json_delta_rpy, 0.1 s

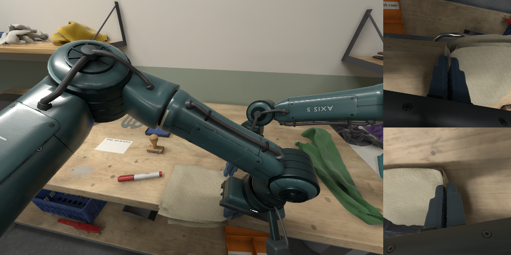R 435 -113 691, -11 29 -95, -16 -95 -27, 3. L 314 -93 690, 21 25 -94, 17 94 29, 3. Base. Head 0 34. Camera 118 0 1075, 83 0 -56, 0 -100 0

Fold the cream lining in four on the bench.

{"right": {"position": {"x": -0.7, "y": -3.1, "z": -3.7}, "rotation": {"roll": 0.9, "pitch": -0.5, "yaw": 0.0}, "grip": 0.05}, "left": {"position": {"x": -1.0, "y": -3.5, "z": -3.8}, "rotation": {"roll": 0.4, "pitch": -0.4, "yaw": 0.0}, "grip": 0.00}}
